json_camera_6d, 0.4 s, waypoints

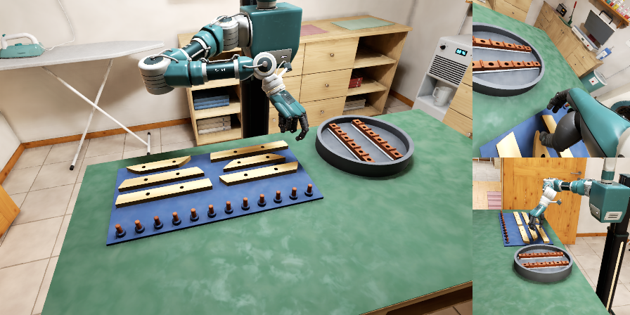R 176 -81 871, 5 80 60, 73 39 -57, 46, tips 15 16 124, 24 77 125, 7 78 125, -10 40 66, -21 39 60. Base. Camera 586, -4 -79 -61
{"arm": {"position": [0.176, -0.081, 0.871], "rotation": [0.685, -0.465, 0.561, 0.727, 0.387, -0.567], "gripper": 0.046, "thumb": [0.015, 0.016, 0.124], "index": [0.024, 0.077, 0.125], "middle": [0.007, 0.078, 0.125], "ring": [-0.010, 0.040, 0.066], "little": [-0.021, 0.039, 0.060]}, "base": [0.000, 0.000, 0.000]}

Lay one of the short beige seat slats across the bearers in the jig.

{"arm": {"position": [0.077, -0.061, 0.864], "rotation": [0.940, -0.236, 0.247, 0.339, 0.559, -0.757], "gripper": 0.046, "thumb": [0.015, 0.017, 0.124], "index": [0.024, 0.077, 0.125], "middle": [0.007, 0.078, 0.125], "ring": [-0.010, 0.040, 0.065], "little": [-0.022, 0.040, 0.059]}, "base": [0.000, 0.000, 0.000]}
